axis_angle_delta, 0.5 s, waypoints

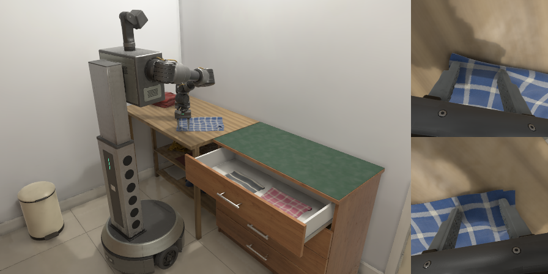R 420 0 805, 0 0 -100, -71 71 0, 56. L 559 152 805, 0 0 -100, 71 -71 0, 56. Base. Camera -984 -1543 1670, 66 63 -41, 68 -73 -2

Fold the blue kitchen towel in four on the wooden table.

right position: 0.0 0.1 -0.8; rotation: 0.37 -0.93 -0.08 0.1
left position: 0.0 0.0 -0.8; rotation: -0.15 -0.99 0.04 0.1
